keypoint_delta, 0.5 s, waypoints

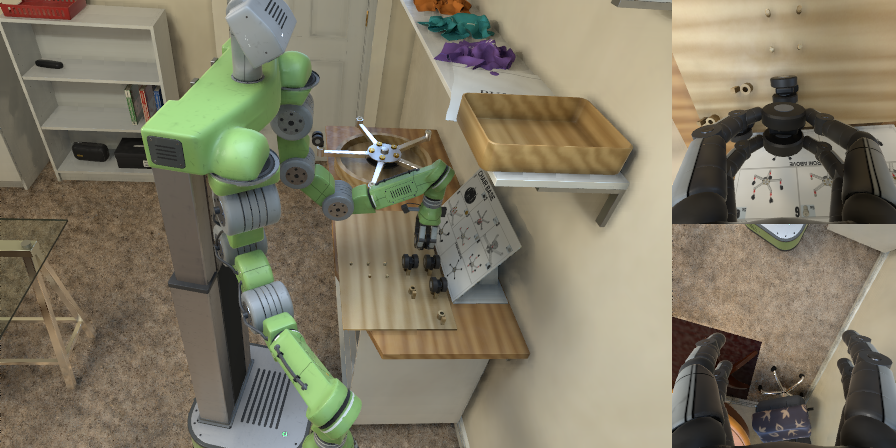R 49 1003 400, 0 100 0, 93 0 37, 126, tips 18 -74 147, 18 74 147, -18 74 147, -18 -74 147. L 358 1028 1138, 1 100 -1, 5 1 100, 42, tips 19 28 146, 18 -30 146, -18 -30 146, -18 29 146. Base. Camera 1978, 5 65 76, 100 -7 0

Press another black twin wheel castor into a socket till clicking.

R500500500500499500500500500 L454491636500500486494501516t499470488i500545478m500544478r500457479 B500500500
